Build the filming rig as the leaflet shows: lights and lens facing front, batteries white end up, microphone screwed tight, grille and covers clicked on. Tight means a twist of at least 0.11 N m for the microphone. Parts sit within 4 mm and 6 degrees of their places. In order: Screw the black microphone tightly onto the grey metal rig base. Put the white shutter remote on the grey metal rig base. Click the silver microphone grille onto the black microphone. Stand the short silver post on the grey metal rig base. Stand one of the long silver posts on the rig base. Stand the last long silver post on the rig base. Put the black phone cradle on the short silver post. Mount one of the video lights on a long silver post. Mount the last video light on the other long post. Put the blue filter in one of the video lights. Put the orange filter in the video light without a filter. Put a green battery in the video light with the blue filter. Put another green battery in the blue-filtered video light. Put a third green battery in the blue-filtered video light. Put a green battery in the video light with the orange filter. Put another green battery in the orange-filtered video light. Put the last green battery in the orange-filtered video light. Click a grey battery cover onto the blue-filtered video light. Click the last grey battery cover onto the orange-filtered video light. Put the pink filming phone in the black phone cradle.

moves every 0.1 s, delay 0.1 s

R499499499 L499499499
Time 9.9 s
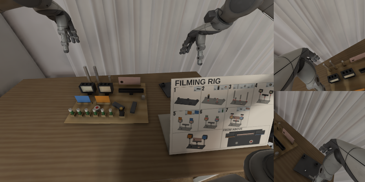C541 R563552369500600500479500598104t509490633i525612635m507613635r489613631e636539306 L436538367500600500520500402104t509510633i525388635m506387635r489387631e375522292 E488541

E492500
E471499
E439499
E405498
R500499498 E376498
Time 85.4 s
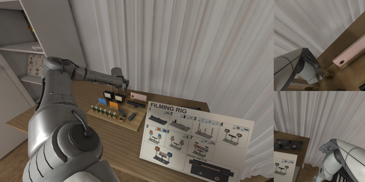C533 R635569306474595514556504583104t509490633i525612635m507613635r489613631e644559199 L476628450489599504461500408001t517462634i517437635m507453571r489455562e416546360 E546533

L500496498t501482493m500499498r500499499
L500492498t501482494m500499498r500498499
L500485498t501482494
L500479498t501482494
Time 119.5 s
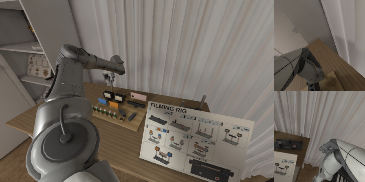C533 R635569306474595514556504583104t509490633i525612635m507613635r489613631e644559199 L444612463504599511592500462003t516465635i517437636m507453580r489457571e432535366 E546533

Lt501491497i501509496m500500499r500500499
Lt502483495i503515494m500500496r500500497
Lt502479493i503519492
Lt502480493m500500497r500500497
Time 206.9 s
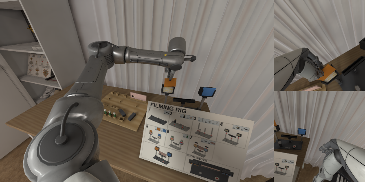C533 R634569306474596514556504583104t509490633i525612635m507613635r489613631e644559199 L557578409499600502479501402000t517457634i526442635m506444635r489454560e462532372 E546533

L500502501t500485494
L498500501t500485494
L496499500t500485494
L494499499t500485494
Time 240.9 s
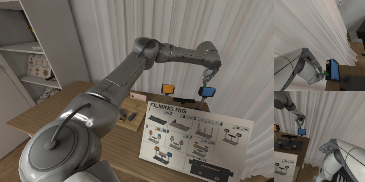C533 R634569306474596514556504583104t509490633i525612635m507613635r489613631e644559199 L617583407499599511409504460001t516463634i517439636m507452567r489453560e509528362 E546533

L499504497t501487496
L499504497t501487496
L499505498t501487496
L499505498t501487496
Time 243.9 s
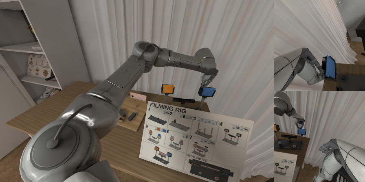C533 R634569306474595514556504583104t509490633i525612635m507613635r489613631e644559199 L616590406499599511409504460004t516465634i517437636m507452567r489453560e508532364 E546533

L497475498t499505500i499495499m500500501
L494463497t499506500i499492499m500500502r500502505
L483461496500500500500m500501507
L468466495t500501500m500503507r500501506
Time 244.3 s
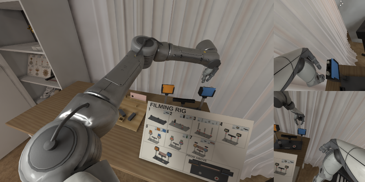C533 R634569306474595514556504583104t509490633i525612635m507613635r489613631e644559199 L615579406499599512409504460012t515470634i516431635m507452569r489454563e506527363 E546533

L454480496499500500500m499501507r500501506e459487510
L446495496498500500500m499500505e452492511
L444507495497500500500m499499504r500501503e450500511
L445513495e451505509
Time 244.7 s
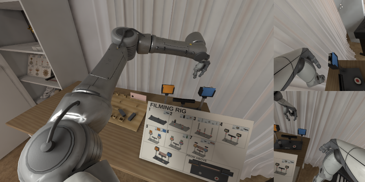C533 R634569306474595514556504583104t509490633i525612635m507613635r489613631e644559199 L593573405500599510409505460013t515470634i516428635m507454578r489456570e483519367 E546533

L446516495497501500500m500499502e452505506
L445516495r500500501e453507504
L445515495497500500500e454507501
L445516495497500501500
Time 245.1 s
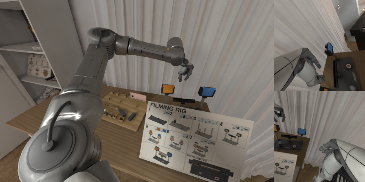C533 R634569306474595514556504583104t509490633i525612635m507613635r489613631e644559199 L571579404501600508408504460013t515470634i516428635m507453580r489456571e460520369 E546533

L445516495496501501500
L445516495
L445516495497500500500
L445515495497500500500
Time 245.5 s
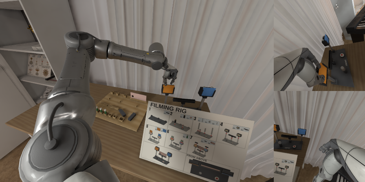C533 R635569306474595514556504583104t509490633i525612635m507613635r489613631e644559199 L549586402502600504408503461013t515470634i516428635m507453580r489456571e439523365 E546533

L444516495496501500500
L445516495
L445516495497500500500
L445515495497500500500
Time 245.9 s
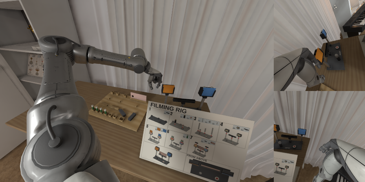C533 R635569306474595514556504583104t509490633i525612635m507613635r489613631e644559199 L526592401503600501408503461013t515470634i516428635m507453580r489456571e420526357 E546533

L445515495496500500500
L446515495
L446515495497501500500
L445515495497501500500
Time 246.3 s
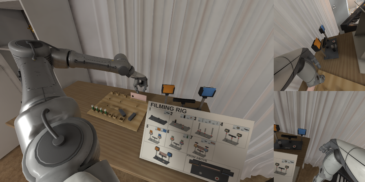C533 R635569306474595514556504583104t509490633i525612635m507613635r489613631e644559199 L504599400503600497408502462013t515470634i516428635m507453580r489456571e405528346 E546533

L446514495497501500500
L446514496497500500500e480507480
L446514496e482506480
L446515495498500500500e484506481
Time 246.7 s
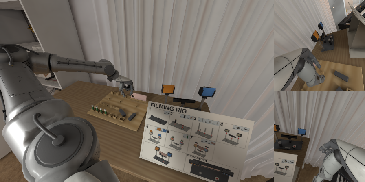C533 R635569306474595514556504583104t509490633i525612635m507613635r489613631e645559199 L481605398504600494407502462013t515470634i516428635m507453580r489456571e394530334 E546533

L446515495497501501500
L447514496
L447517496498500500500
L448521495498500500500
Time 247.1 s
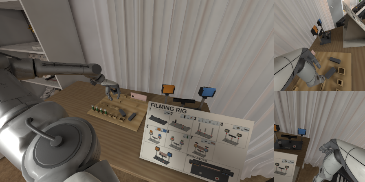C533 R635569306474595514556504583104t509490633i525612635m507613635r489613631e645559199 L459612397505599491407501463013t515470634i516428635m507453580r489456571e387532324 E546533

L457526496
L470532497499500501500e502508507
L483532498
L493525498
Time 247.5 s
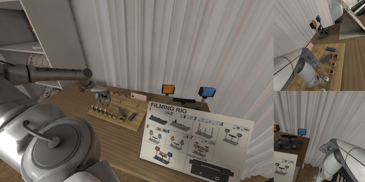C533 R635569306474595514556504583104t509490633i525612635m507613635r489613631e645559199 L445624396505599489407500463013t515470634i516428635m507453580r489456571e386535323 E546533

L498514498
L500505498
L500500498500500500500
L501499498
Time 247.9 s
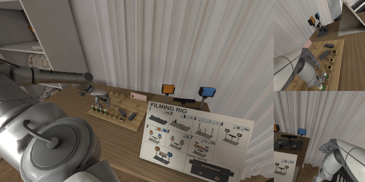C533 R635569306474595514556504583104t509490633i525612635m507613635r489613631e645559199 L444628396504599489407500463013t515470634i516428635m507453580r489456571e386535324 E546533

hold
L500503497
L499510497
L499514498
L499513498
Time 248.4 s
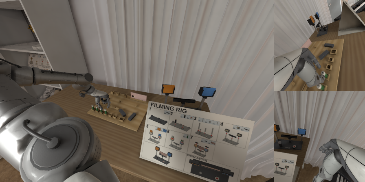C533 R635569306474595514556504583104t509490633i525612635m507613635r489613631e645559200 L444631396504599489407500463013t515470634i516428635m507453580r489456571e387536326 E546533

L500508498
L500503498
hold
hold
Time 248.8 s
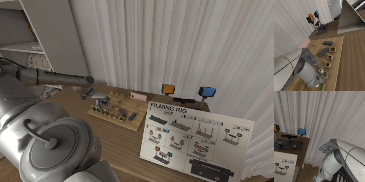C533 R635569306474595514556504583104t509490633i525612635m507613635r489613631e645559199 L444635396504599489407500463013t515470634i516428635m507453580r489456571e388536327 E546533

hold
hold
hold
L501498497
L502498497
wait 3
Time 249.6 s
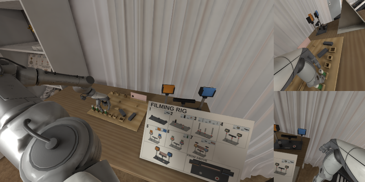C533 R635569306474595514556504583104t509490633i525612635m507613635r489613631e645559199 L445634396504599489407500463013t515469634i516428635m507453580r489456571e388536327 E546533

Lt500498500i500502500
Lt500497500i500504500
Lt500497500
Lt500497500i500504500
Li500504500
Lt500497500i500504500
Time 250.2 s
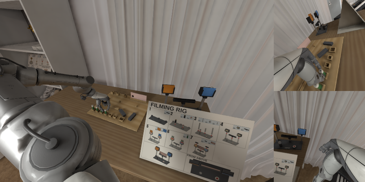C533 R635569306474595514556504583104t509490633i525612635m507613635r489613631e645559199 L445634396504599489407500463006t516466634i517433635m507453580r489456571e388536327 E546533

Li500505500
Lt500497500i500505500
L500499498t500501500i500501500
Lt500496499i501505498m500500499r500500499
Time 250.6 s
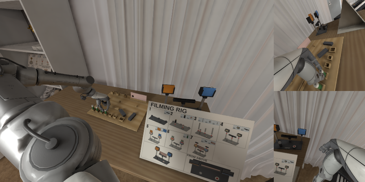C533 R635569306474595514556504583104t509490633i525612635m507613635r489613631e645559199 L445634396504599489407500463004t516465634i517437636m507453580r489456571e388536327 E546533

Lt501490497i502510496m500500496r500500497
Lt501486495i502512495
Lt501486496i502511496m500500497r500500497
Lt501486496m500500497r500500497
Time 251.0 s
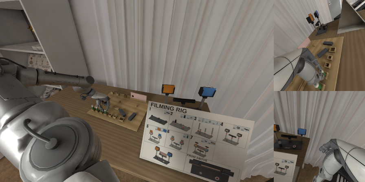C533 R635569306474595514556504583104t509490633i525612635m507613635r489613631e645559199 L445634396504599489407500463002t516463633i517438635m507452576r489456568e388536327 E546533

Lt501487496i502512496m500500497r500500497
Lt501488496m500500497r500500497
Lt501488496m500500497r500499497
Lt501488496m500500497r500499497
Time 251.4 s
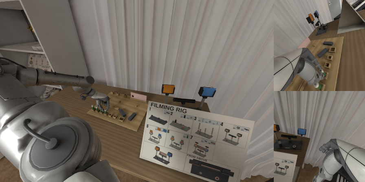C533 R635569306474595514556504583104t509490633i525612635m507613635r489613631e645559199 L445634396504599489407500463002t516463634i518438635m507452572r489456564e388536327 E546533

Lt501488496m500500497r500499497
hold
Lt501488496m500499497r500499498
hold
